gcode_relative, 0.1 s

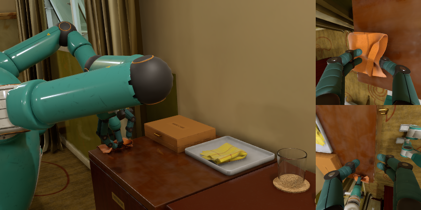R 368 -123 154, 25 17 -95, -97 -1 -26, 40, tips 0 -29 146, 12 28 147, -12 28 147. L 478 169 32, 22 35 -91, -7 -92 -38, 29, tips 0 24 145, 12 -22 147, -12 -22 147. Base. Camera -34 -1065 520, 48 84 -26, 86 -51 -7

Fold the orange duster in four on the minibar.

T1 G91 G1 X0.0 Y0.0 Z0.0 A0.0 B0.0 C0.0 S39.9
T2 G91 G1 X-0.3 Y-3.8 Z1.7 A0.0 B0.0 C0.0 S59.0
T2 M100 (thumb) 0.0 1.9 0.0
T2 M100 (index) 0.0 -2.4 0.0
T2 M100 (middle) 0.0 -2.3 0.0
